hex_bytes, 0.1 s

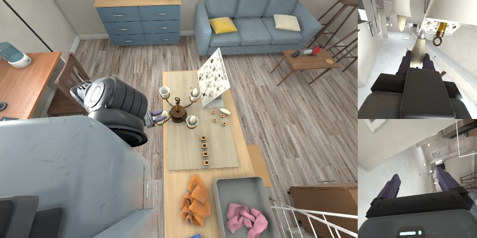R 452 242 -420, 98 -18 3, 16 95 26, 94. L -97 749 404, 92 3 38, -38 -4 92, 33. Base. Head 85 63. Camera 1802, 0 89 45, 100 0 0

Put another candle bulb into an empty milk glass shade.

800800800800800800000867880778800800800B1E800800800800800
